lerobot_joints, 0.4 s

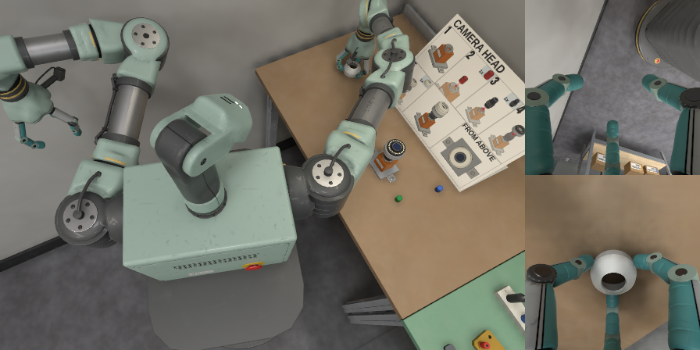R joints 84 45 -104 41 -106 89 130, 589 -509 837, 0 0 -100, 95 32 0, 56, tips 0 -35 147, 32 19 146, -32 18 147. L joints 98 -23 68 129 20 132 96, 322 359 1079, 1 0 -100, -27 -96 -1, 81, tips 0 49 146, 42 -24 146, -42 -24 146. Torso joints 353. Base. Camera -168 -63 1781, 39 -6 -92, -15 -99 0
{"right_j1.pos": 84.2, "right_j2.pos": 45.0, "right_j3.pos": -103.6, "right_j4.pos": 41.0, "right_j5.pos": -105.7, "right_j6.pos": 89.2, "right_j7.pos": 130.0, "right_grip.pos": 40, "right_thumb_x.pos": 0.0, "right_thumb_y.pos": -34.8, "right_thumb_z.pos": 146.6, "right_index_x.pos": 32.0, "right_index_y.pos": 18.9, "right_index_z.pos": 146.4, "right_middle_x.pos": -31.8, "right_middle_y.pos": 18.3, "right_middle_z.pos": 146.6, "left_j1.pos": 97.9, "left_j2.pos": -22.7, "left_j3.pos": 67.9, "left_j4.pos": 129.2, "left_j5.pos": 20.4, "left_j6.pos": 131.6, "left_j7.pos": 95.6, "left_grip.pos": 57, "left_thumb_x.pos": 0.0, "left_thumb_y.pos": 48.9, "left_thumb_z.pos": 146.2, "left_index_x.pos": 42.1, "left_index_y.pos": -24.1, "left_index_z.pos": 146.4, "left_middle_x.pos": -42.1, "left_middle_y.pos": -24.1, "left_middle_z.pos": 146.4, "t1.pos": 353.3, "forward.pos": 0.0, "left.pos": 0.0, "turn_left.pos": 0.0}

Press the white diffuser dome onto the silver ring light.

{"right_j1.pos": 84.2, "right_j2.pos": 45.0, "right_j3.pos": -103.6, "right_j4.pos": 41.0, "right_j5.pos": -105.7, "right_j6.pos": 89.2, "right_j7.pos": 130.0, "right_grip.pos": 26, "right_thumb_x.pos": 0.0, "right_thumb_y.pos": -4.5, "right_thumb_z.pos": 133.2, "right_index_x.pos": -3.7, "right_index_y.pos": -2.2, "right_index_z.pos": 126.6, "right_middle_x.pos": 4.6, "right_middle_y.pos": -2.6, "right_middle_z.pos": 125.8, "left_j1.pos": 97.9, "left_j2.pos": -22.7, "left_j3.pos": 67.9, "left_j4.pos": 129.2, "left_j5.pos": 20.4, "left_j6.pos": 131.6, "left_j7.pos": 95.6, "left_grip.pos": 58, "left_thumb_x.pos": 0.0, "left_thumb_y.pos": 49.0, "left_thumb_z.pos": 146.2, "left_index_x.pos": 42.3, "left_index_y.pos": -24.4, "left_index_z.pos": 146.2, "left_middle_x.pos": -42.3, "left_middle_y.pos": -24.4, "left_middle_z.pos": 146.3, "t1.pos": 353.3, "forward.pos": 0.0, "left.pos": 0.0, "turn_left.pos": 0.0}
